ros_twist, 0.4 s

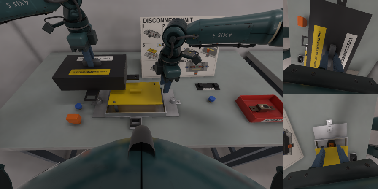R 447 -93 106, 0 0 -100, -99 -14 0, 38. L 509 200 181, 0 1 -100, 100 2 0, 16. Base. Head 0 50. Camera 107 0 458, 64 0 -77, 0 -100 0

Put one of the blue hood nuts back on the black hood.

right_twist: {linear: {x: 0.006, y: -0.263, z: -0.043}, angular: {x: 0.01, y: 0.01, z: 0.29}}
right_gripper: {position: 0.038}
left_twist: {linear: {x: -0.091, y: -0.240, z: 0.008}, angular: {x: 0.00, y: 0.00, z: 0.00}}
left_gripper: {position: 0.008}
cmd_vel: {linear: {x: 0.000, y: 0.000}, angular: {z: 0.000}}
head: {pan: 0.00, tilt: 0.00}
